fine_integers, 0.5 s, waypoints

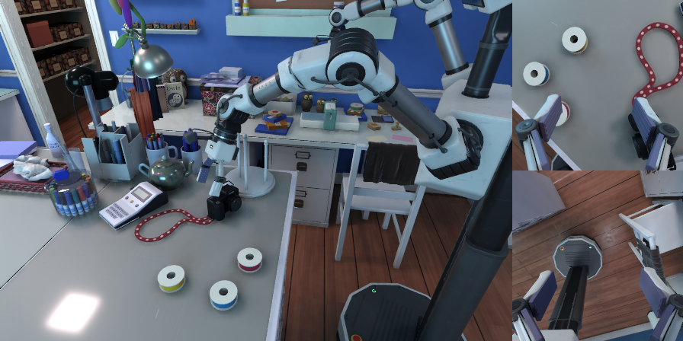R 564 -247 322, 0 0 -100, 0 -100 0, 96. L 604 561 197, 12 46 -88, 87 -48 -14, 84. Camera 120 1090 684, 45 -72 -53, -85 -53 -1
56377,-24698,32230,31410,6,-33,9600,60420,56095,19674,-23878,-13534,-4794,8402

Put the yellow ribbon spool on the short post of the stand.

56372,-24703,32224,31414,6,-30,9599,59871,70899,6550,-17587,-17614,-7287,8400
